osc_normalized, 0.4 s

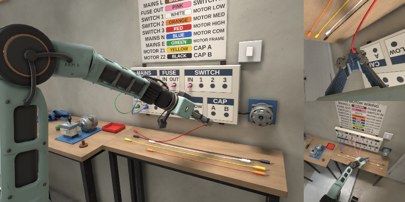R 611 -167 154, 72 -44 -54, 52 85 0, 11. Base. Camera -86 -352 412, 83 50 -23, 50 -86 -6

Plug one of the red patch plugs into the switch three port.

[0.030, -0.080, 0.325, -0.012, -0.019, 0.270, 1.00, 0.000, 0.000, 0.000]
